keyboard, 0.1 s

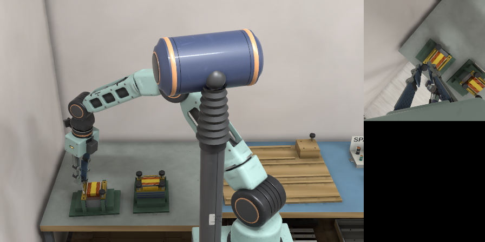R -336 1013 1328, -14 99 9, 53 0 85, 21. Base. Camera 1170, 0 52 85, 100 1 0

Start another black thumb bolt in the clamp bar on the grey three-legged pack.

> f2 x9
